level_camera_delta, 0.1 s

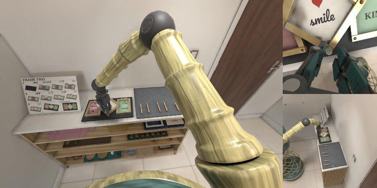R -268 629 557, 1 100 0, 92 -1 -39, 25. Base. Head -9 40. Camera 721, 0 65 76, 100 0 0

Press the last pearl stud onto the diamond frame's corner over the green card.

R516479505500500500500 B500500500 E500500
